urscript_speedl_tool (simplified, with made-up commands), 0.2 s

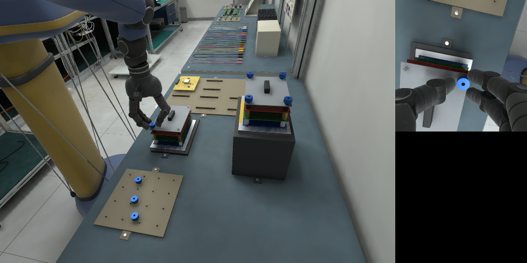R -187 428 606, 0 100 1, -100 0 7, 16, tips 0 -20 176, 15 19 178, -15 18 178. Base. Camera 538, -4 62 78, 100 7 0

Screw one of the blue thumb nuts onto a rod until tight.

speedl(in_tool([-0.005, 0.003, -0.003, -0.04, -0.01, -1.78]), a=5)
rq_move(228)
set_thumb([0.000, 0.000, 0.000])
set_index([0.000, 0.000, 0.000])
set_middle([0.000, 0.000, 0.000])
set_base([0.000, 0.000, 0.00])
